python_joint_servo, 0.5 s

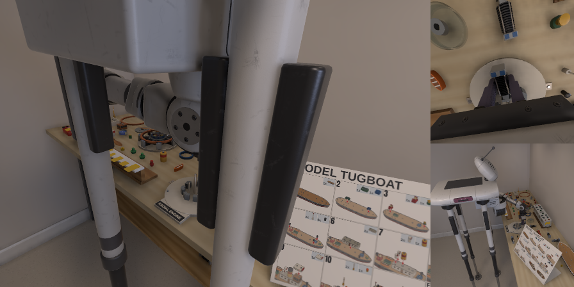R joints -99 94 112 135 103 71 142, 506 180 55, 1 0 -100, 0 -100 0, 27. Torso joints 667. Base. Camera -39 -220 501, 75 52 -41, 60 -80 8
arm.servo_j([-1.727, 1.643, 1.959, 2.364, 1.806, 1.243, 2.484])
arm.gripper.move(0.027)
torso.move(0.667)
base.move(0.000, 0.000, 0.000)

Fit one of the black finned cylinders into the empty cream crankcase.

arm.servo_j([-1.719, 1.627, 1.990, 2.349, 1.832, 1.230, 2.485])
arm.gripper.move(0.018)
